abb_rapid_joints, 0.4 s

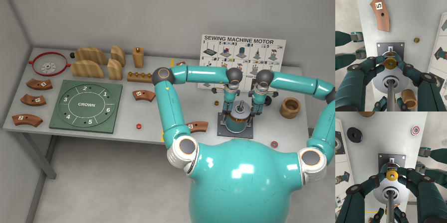R joints 99 49 -72 111 94 -89 -105, 418 -71 180, 1 0 -100, -99 -12 -1, 27, tips 0 -23 146, 12 21 146, -12 22 147. L joints 104 48 -78 110 -84 85 80, 415 57 179, 1 0 -100, 100 -6 1, 28, tips 0 23 146, 12 -22 147, -12 -22 147. Torso joints 460. Base. Camera -562 209 1668, 52 7 -85, 12 -99 -1
T_ROB_R: MoveAbsJ [98.9,49.4,-72.0,110.5,93.7,-89.4,-104.7], vmax, fine, tool0;
T_ROB_R: g_MoveTo 27.2;
T_ROB_R: Set_thumb [0.0,-22.7,145.5];
T_ROB_R: Set_index [11.5,21.0,146.5];
T_ROB_R: Set_middle [-11.5,22.1,146.7];
T_ROB_L: MoveAbsJ [104.0,48.2,-78.1,109.7,-83.9,84.8,80.3], vmax, fine, tool0;
T_ROB_L: g_MoveTo 28.1;
T_ROB_L: Set_thumb [0.0,23.5,145.9];
T_ROB_L: Set_index [11.5,-21.7,146.8];
T_ROB_L: Set_middle [-11.5,-21.8,147.1];
Set_torso [459.8];
Set_base [0.0,0.0,0.0];

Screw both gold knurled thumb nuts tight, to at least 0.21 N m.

T_ROB_R: MoveAbsJ [98.5,49.4,-71.4,110.6,93.7,-89.7,-155.7], vmax, fine, tool0;
T_ROB_R: g_MoveTo 17.8;
T_ROB_R: Set_thumb [0.0,-18.5,145.5];
T_ROB_R: Set_index [11.5,16.7,146.5];
T_ROB_R: Set_middle [-11.5,17.1,146.7];
T_ROB_L: MoveAbsJ [105.4,48.5,-79.7,109.8,-82.8,83.8,131.4], vmax, fine, tool0;
T_ROB_L: g_MoveTo 16.5;
T_ROB_L: Set_thumb [0.0,17.1,145.9];
T_ROB_L: Set_index [11.5,-16.9,146.8];
T_ROB_L: Set_middle [-11.5,-15.9,147.1];
Set_base [-0.1,0.0,0.0];
